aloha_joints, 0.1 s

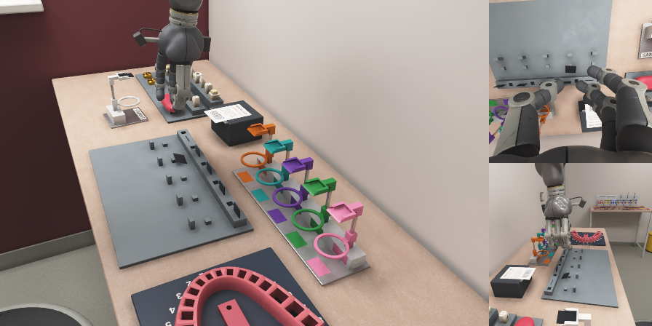R joints -38 40 1 97 -15 58 -93, 472 345 1045, -12 -6 -99, -43 90 0, 21, tips 0 -24 175, 30 38 178, 0 20 178, -30 38 178. Torso joints 926. Base. Camera 722 -516 1463, -8 83 -56, 99 12 4
[-0.663, 0.700, 0.025, 1.700, -0.256, 1.021, -1.618, 0.14, 0.000, -0.024, 0.175, 0.030, 0.038, 0.178, 0.000, 0.020, 0.178, -0.030, 0.038, 0.178, 0.926, 0.000, 0.000, 0.000]

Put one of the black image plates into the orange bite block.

[-0.662, 0.773, 0.025, 1.703, -0.226, 0.926, -1.593, 0.14, 0.000, -0.024, 0.175, 0.030, 0.038, 0.178, 0.000, 0.020, 0.178, -0.030, 0.038, 0.178, 0.926, 0.000, 0.000, 0.000]
